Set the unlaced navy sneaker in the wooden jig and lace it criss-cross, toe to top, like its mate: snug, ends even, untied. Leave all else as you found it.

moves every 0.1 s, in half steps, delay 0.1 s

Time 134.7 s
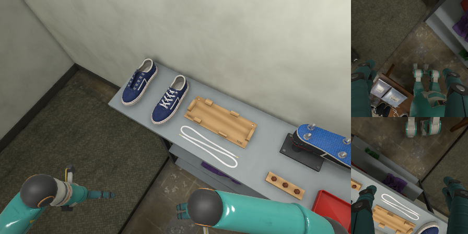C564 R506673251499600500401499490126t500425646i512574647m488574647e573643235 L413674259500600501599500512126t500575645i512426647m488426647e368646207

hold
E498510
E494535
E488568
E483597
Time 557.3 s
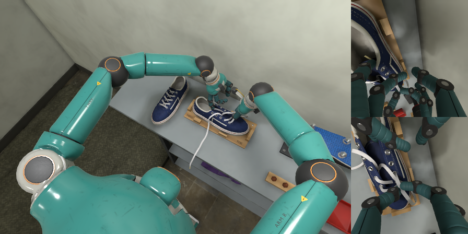C564 R551703347492597523570489571015t500483645i512492633m488537646e568623264 L535697364542591501570467563037t500512646i512428647m488488647e441622346

L498472497
L498478497500498500500
L499488498
hold
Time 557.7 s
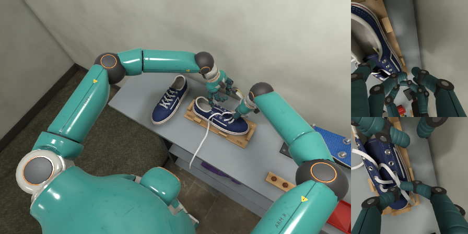C564 R551703347492597523570489571015t500483645i512492633m488537646e568623264 L534692364542591502569467564037t500512646i512428647m488488647e440619346

hold
hold
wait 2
R501500502502494499500
R502500506503488498500
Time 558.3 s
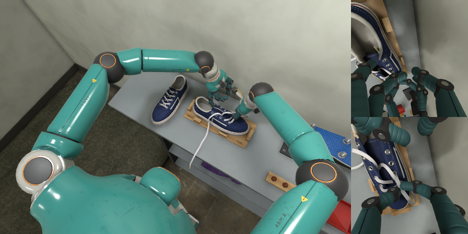C564 R551703347491597524568488572015t500483645i512492633m488537646e568623264 L534692364542591502569467564037t500512646i512428647m488488647e440619346

R503500508508480497500
R504498510511472498500
R506500510510468501500
R508502512507470503500
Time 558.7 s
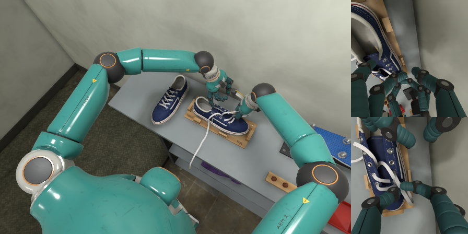C564 R552703349488595528553483583015t500483645i512492633m488537646e569625263 L534692364542591502569467564037t500512646i512428647m488488647e440619346

R508506512506470506500
R508506512504472507500
R505506508503478508500
R503504508502484506500
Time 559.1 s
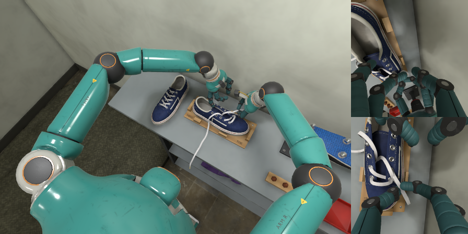C564 R553704351478594527537483591015t500483645i512492633m488537646e568631264 L534692364542591502569467564037t500512646i512428647m488488647e440619346

hold
hold
hold
hold
hold
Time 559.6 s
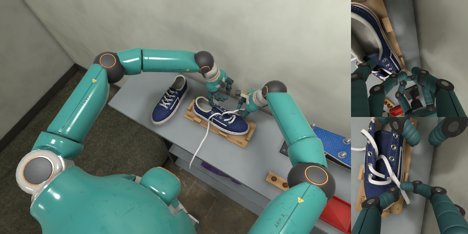C564 R553704352476593526534483592015t500483645i512492633m488537646e567632264 L534692364542591502569467564037t500512646i512428647m488488647e440619346

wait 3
R506498498500506500500 L498502501498494501500
R511496495497514499500 L496506505494488502500
R516496492497520499500 L493510507490480504500
R520496490497526499500e511482488 L489514512487472506500
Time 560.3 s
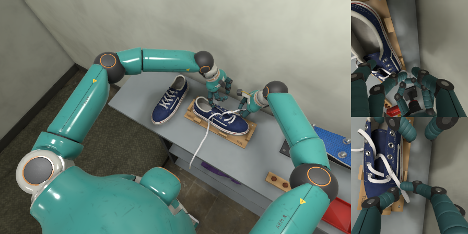C564 R555703351478594527542484589015t500483645i512492633m488537646e568631263 L533693365540591502564470571037t500512646i512428647m488488647e440620346

R524494489496530500500e511478488 L487514513484470505500
R522492490496530500500 L487514513484470505500
R522498486494530502500 L488518510485470507500
R522494486496528500500 L489514512485470507500
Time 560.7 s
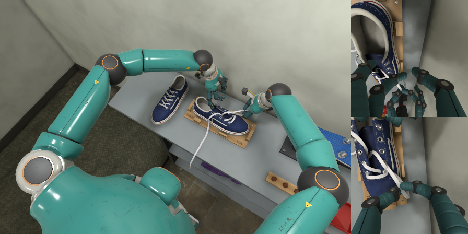C564 R560702349484595529561487578015t500483645i512492633m488537646e571627260 L531696367536593500547482586037t500512646i512428647m488488647e441621346

R521492489497522502500 L489514512485470507500
R521494489497518502500 L487516513484468505500
R517496494 L489516512487472506500
R512496497499504498500 L490516511490478504500
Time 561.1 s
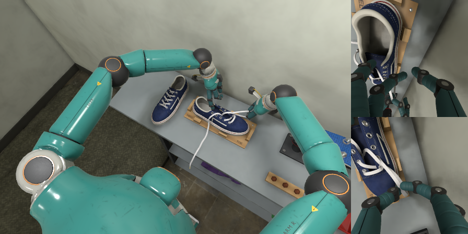C564 R565701346487595529571489569015t500483645i512492633m488537646e573625258 L528700370532595497527493596037t500512646i512428647m488488647e442624345

R506498498 L495518508494486502500
R502500499500500500500 L498520504
R500500500 L500520500498498501500
L500520500
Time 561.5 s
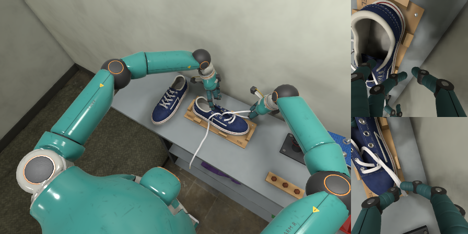C564 R566701346487595528571489569015t500483645i512492633m488537646e573625258 L527704371532595496521497598037t500512646i512428647m488488647e443626345

L500516500
L500510500
L502506499i500499500
Li500500501
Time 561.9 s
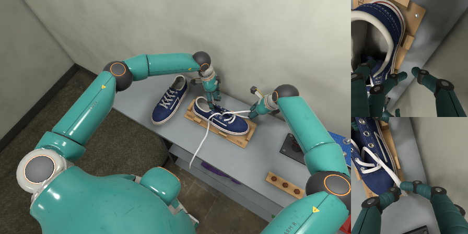C564 R566701346487595528571489569015t500483645i512492633m488537646e573625258 L527706371531595496520497598037t500512646i512428647m488488647e443628345

hold
Li500501501
hold
Li500500499
Li500497498
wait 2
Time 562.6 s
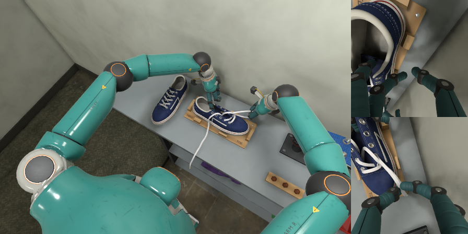C564 R566701346487595528571489569015t500483645i512492633m488537646e573625258 L527706371531595496521497598038t500512646i512427646m488488647e444628344

Li500500499
R503500498 Li500502500
R508498495 Li500503501
R515498493500502500500
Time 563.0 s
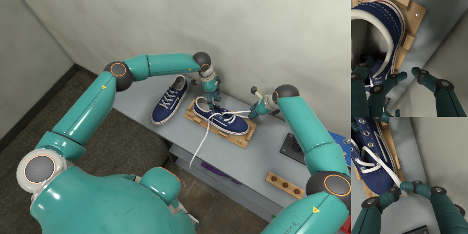C564 R566701346488595528571489569015t500483645i512492633m488537646e573625258 L527706371532595496520497598038t500512646i512427645m488488647e444628344

R518496491 Li500503502
R515498493 Li500503502
R507498500 Li500503502
R499498506500498500500
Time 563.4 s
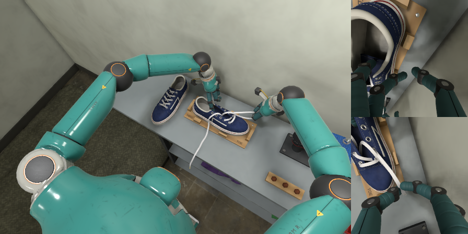C564 R569700344488595529572489568015t500483645i512492633m488537646e574625256 L527706371531595496521497598037t500512646i512428647m488488647e444628344

R489492505
R483484504 Li500501500
R483480499 Li500500499
R483480496 Li500498499
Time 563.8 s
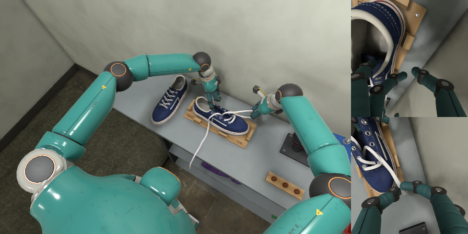C564 R566697345487595529571489569015t500483645i512492633m488537646e574623257 L527706371532595496520497598037t500512646i512429647m488488647e444628344

R482482497499500498500 Li500497498
R478486500500500496500 Li500496498
R476490499500500496500e494478506
R474496500498500497500
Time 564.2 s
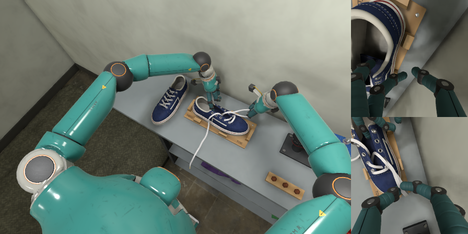C564 R562694345490595528571487569015t500483645i512492633m488537646e574620257 L527706371532595496520497598038t500512646i512426645m488488647e444628344

R473498506498498497500 Li500500501
R475506506497498495500 Li500502501
R483504506498500494500 Li500503502
R488502503 Li500505502
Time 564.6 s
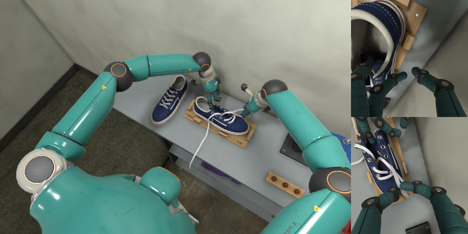C564 R557695346493596527570486570015t500483645i512492633m488537646e571618260 L527706371531595496521497598038t500512646i512426646m488488647e444628344

hold
Li500505502
hold
Li500502501
Li500499500
Li500497498
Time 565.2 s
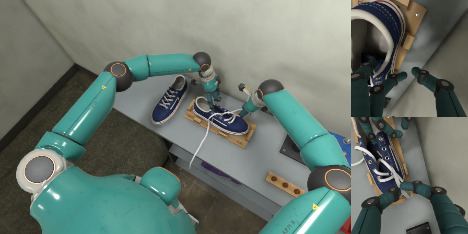C564 R556695346493596527570485570015t500483645i512492633m488537646e571618260 L527706371532595496520497598036t500512646i512430648m488488647e444628344

Li500496498
hold
Li500496498
hold
Li500498499
Li500501501
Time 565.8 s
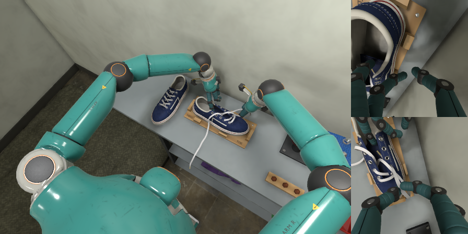C564 R556695346493596527570485570015t500483645i512492633m488537646e571618260 L527706371532595496520497598038t500512646i512425645m488488647e444628344

R500502500500498500500 L500496500i500502501
R503504501501496502500 L501490502i500503502
R503506501502492503500 L502478503
R504508500505488504500 L502468503i500502501
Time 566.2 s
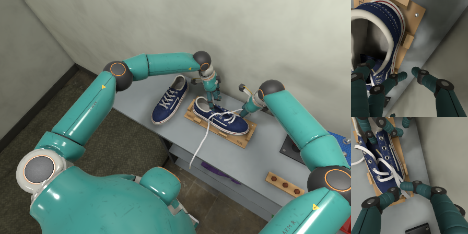C564 R557695346491596527568486572015t500483645i512492633m488537646e572619260 L527704371532595496520497598038t500512646i512427647m488488647e444627344

R502510499505488504500 L504460502502502499500i500501500
R502510499503490505500 L508460497503508498500
R500506500502494503500 L513468491506516498500e506476498
L521480482510526496500e510482496
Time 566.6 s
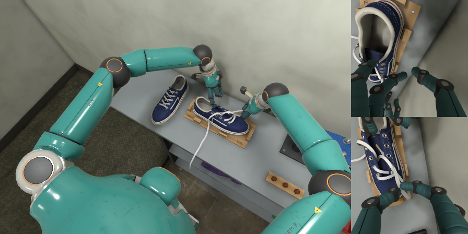C564 R557697346487595529563486576015t500483645i512492633m488537646e573622258 L529696371532595497526494596037t500512646i512428647m488488647e444622345

L527488476513532494500
L527488476515534493500
L527488476513536494500
L527490476513536494500
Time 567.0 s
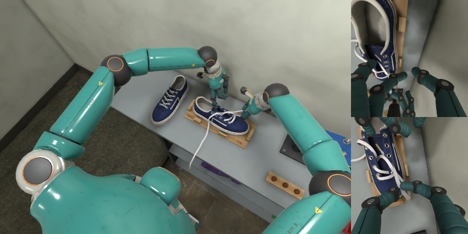C564 R557697346487595529563486576015t500483645i512492633m488537646e573622258 L535693365536593498549483586037t500512646i512428647m488488647e446620344

L528490477513536494500
L527488476515534493500
L525490479513530494500
L520492483510524496500
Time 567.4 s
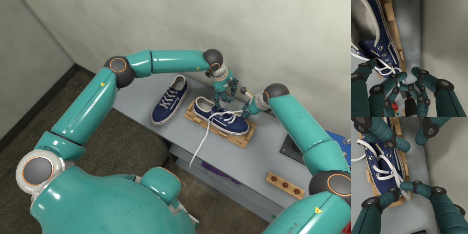C564 R557697346487595529563486576015t500483645i512492633m488537646e573622258 L541691360539592498568473569037t500512646i512428647m488488647e448620342

L512496490506516498500
hold
L500500500
hold
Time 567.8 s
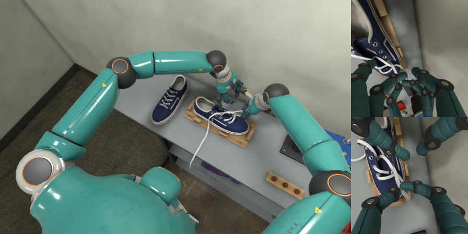C564 R557697346487595529563486576015t500483645i512492633m488537646e573622258 L543690359539592497572471563037t500512646i512428647m488488647e449620342

hold
L498506501496500500500
L498516501490502499500
L501526502486506500500
L502532503484506501500
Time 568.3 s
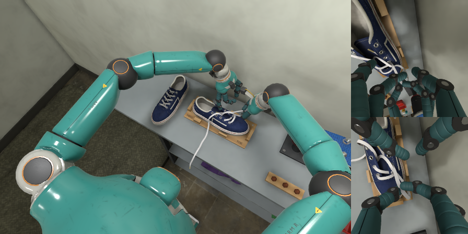C564 R557697346487595529563486576015t500483645i512492633m488537646e573622258 L542693359540592493573474563037t500512646i512428647m488488647e450625341

L502532499487504501500
L501528497491502501500
L502520496
L506518494499500498500
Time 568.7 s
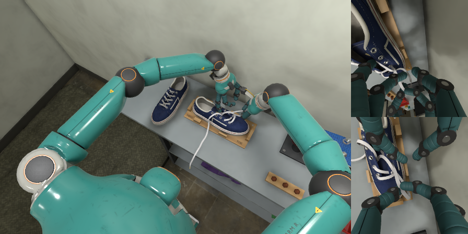C564 R557697346487595529563486576015t500483645i512492633m488537646e573622258 L543699359538591484575480563037t500512646i512428647m488488647e454631339

L506516494
L504514495
L503512498
L502512499i500499500
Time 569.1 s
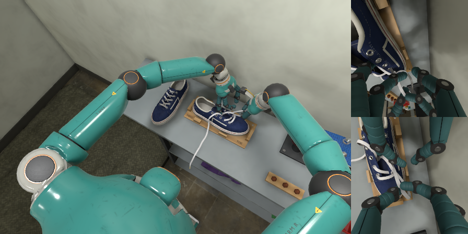C564 R557697346487595529563486576015t500483645i512492633m488537646e573622258 L544702358539591483575479563037t500512646i512428647m488488647e454633338

L500510500
L498506501
hold
hold
L500504500i500501500
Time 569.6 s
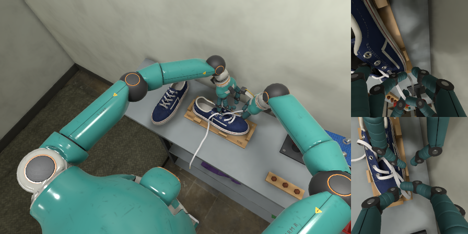C564 R557697346487595529563486576015t500483645i512492633m488537646e573622258 L544703358539591483575480563037t500512646i512428647m488488647e455633338

Li500500499
hold
R498500501 L497504502
R497502502 L495502503i500500501
R492508503500502500500 L491502508i500503502
R489512502 L489502509
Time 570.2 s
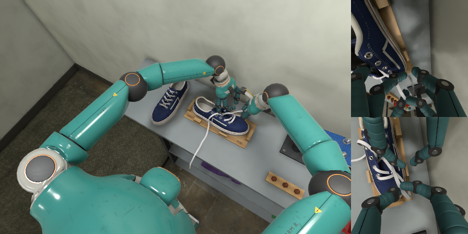C564 R556698346487595529563486576015t500483645i512492633m488537646e573622258 L543703358539591483575480563037t500512646i512428646m488488647e454633338

R488512503 L487502509i500503502
R489510505 L487502509i500501501
R492508503 L488502508i500499500
R494506502 L492502505i500496498
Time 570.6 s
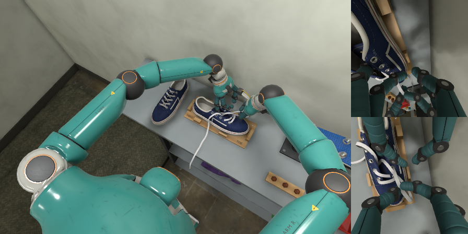C564 R554700347487595529564486576015t500483645i512492633m488537646e572624260 L541703359539591483574480564036t500512646i512430648m488488647e451633340

hold
Li500497498
Li500497498
hold
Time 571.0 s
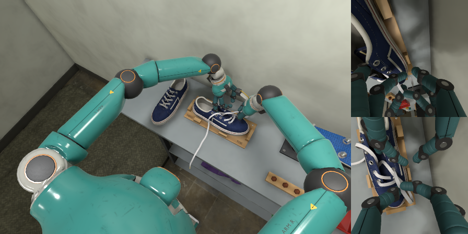C564 R553701347487595529564486576015t500483645i512492633m488537646e572624260 L540703360539591483575480563038t500512646i512426646m488488647e451633340

hold
Li500500501
Li500502502
Li500503502
Li500505502
Li500507502
Li500506502
L501502502
R497504502499500498500 L498502504i500504501
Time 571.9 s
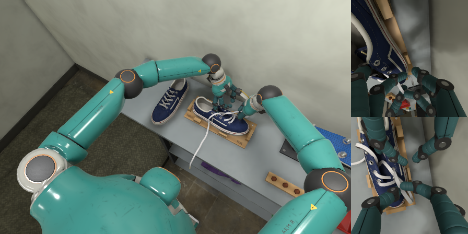C564 R553701347487595529564486576015t500483645i512492633m488537646e572624260 L540703360539591483575480563037t500512646i512428647m488488647e451633340

R493506504498500497500 L496502505i500503501
R489506505497500492500 L491502508i500502500
R486508504499500491500 L489502512500502500500i500500499
R486510504499500491500 L487502513i500497499
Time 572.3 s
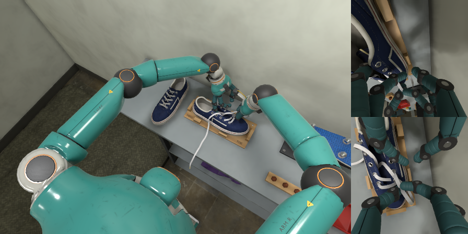C564 R551702347491596528563484576015t500483645i512492633m488537646e570623262 L538703361538591483575480563036t500512646i512430647m488488647e450633341

R484510505498500494500 L488500510i500495499
R487506506500500496500 L488498508i500497499
R490504504498500497500 L493500504i500497499
R496502500499500498500 L497500502i500499500
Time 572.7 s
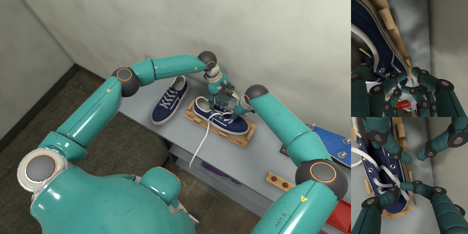C564 R549704349495596527563482576015t500483645i512492633m488537646e567623265 L536703363539591483575480563038t500512646i512426646m488488647e448633342

R498502501 Li500501501
Li500503502
Li500506502
hold
Li500502500
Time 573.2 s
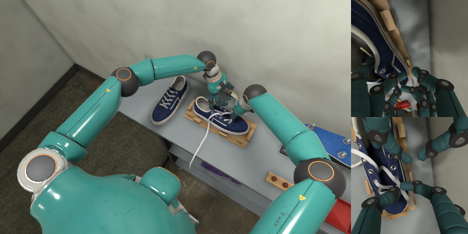C564 R549704349495596527562482576015t500483645i512492633m488537646e567623265 L536703363538591483575480563037t500512646i512428647m488488647e448633342

hold
Li500498499
Li500496498
Li500495498
Li500495498
hold
